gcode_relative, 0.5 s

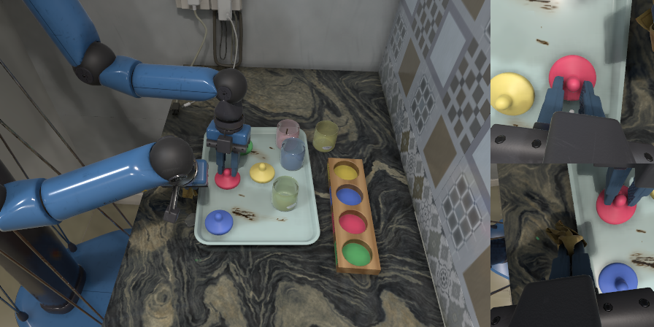R 419 9 75, -4 47 -88, 100 8 0, 7. L 494 91 35, -3 -20 -98, -99 15 0, 24. Base. Camera 588 -517 752, -6 66 -75, 100 8 -1

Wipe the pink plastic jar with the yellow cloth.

T1 G91 G1 X0.0 Y0.0 Z0.0 A0.0 B0.0 C0.0 S7.8
T2 G91 G1 X6.8 Y10.1 Z34.5 A0.5 B0.0 C0.5 S23.8
